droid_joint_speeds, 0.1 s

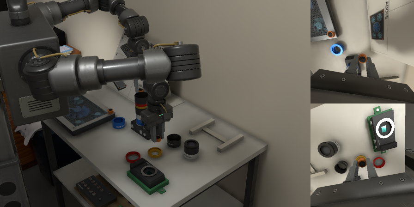R joints 98 27 -118 121 -66 -6 -101, 428 -199 114, 0 0 -100, -98 -21 0, 24. L joints 99 17 -111 104 -70 3 81, 492 125 142, 0 0 -100, 99 -10 0, 24. Torso joints 776. Base. Camera -27 -1268 929, 34 80 -50, 92 -40 -3

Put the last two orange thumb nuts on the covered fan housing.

[-0.02, -0.11, 0.05, 0.10, -0.02, -0.04, 0.21, 1.00, -0.14, 0.03, -0.04, -0.01, 0.03, -0.12, 0.14, 1.00, 0.002, 0.000, 0.000, 0.00]
